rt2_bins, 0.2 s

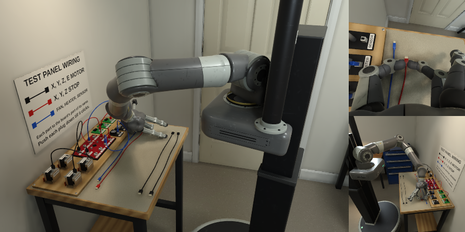R 559 -71 9, 6 -66 -75, -97 -23 12, 3, tips 0 -15 158, 30 112 167, 0 11 161, -30 120 161. Base. Camera -155 898 694, 43 -78 -45, -88 -48 -1

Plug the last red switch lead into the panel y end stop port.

0 128 127 135 128 128 128 255 128 132 126 128 126 129 128 122 125 128 127 128 128 128 128
